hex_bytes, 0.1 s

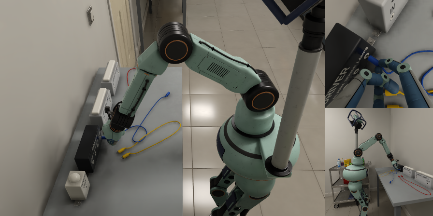R -280 935 854, -41 84 36, 90 42 5, 16, tips 0 28 102, 9 3 145, -9 4 146. Base. Camera 982, -3 67 74, 100 4 0

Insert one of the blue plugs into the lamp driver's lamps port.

7FB7DC80785A7FE7F6FB7800800800800800800800800800800800800
